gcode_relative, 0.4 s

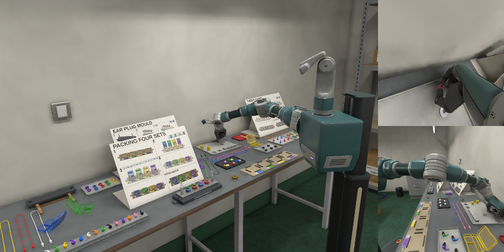R 393 -769 9, 1 0 -100, -26 -97 0, 3, tips 17 32 107, 18 58 108, 7 44 74, -10 40 66, -21 39 60. Base. Camera 617 1096 668, -1 -96 -27, -100 2 -5

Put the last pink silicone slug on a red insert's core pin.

G91 G1 X-0.2 Y-0.3 Z2.4 A0.0 B0.0 C0.0 S0.5
M100 (thumb) 0.6 5.2 -1.0
M100 (index) 1.4 -4.6 -2.8
M100 (middle) 0.1 0.1 -4.5
M100 (ring) 0.2 0.0 -3.6
M100 (little) 0.8 0.2 -3.7
